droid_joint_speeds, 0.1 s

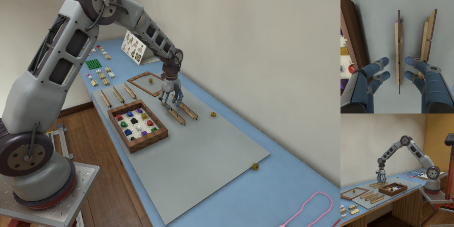R joints 32 40 95 0 46 15, 808 -313 836, -1 1 -100, 69 -73 -1, 34, tips 18 -25 147, 18 25 147, -18 24 147, -18 -25 146. Torso joints 345. Base. Camera 53 -458 1402, 76 15 -63, 19 -98 0

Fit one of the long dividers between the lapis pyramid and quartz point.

[0.00, 0.03, -0.04, 0.00, 0.01, 0.07, 0.73, 0.000, 0.000, 0.000, 0.000, 0.000, 0.000, 0.000, 0.000, 0.000, 0.000, 0.000, 0.000, 0.000, 0.000, 0.000, 0.00]
